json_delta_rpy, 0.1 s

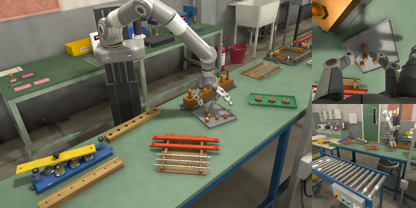R 381 500 73, 0 0 -100, 17 99 0, 28, tips 0 -27 176, 30 124 157, 0 25 178, -30 125 157. Base. Camera 1590 191 801, -87 2 -50, 7 99 -9

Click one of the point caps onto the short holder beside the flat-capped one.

{}
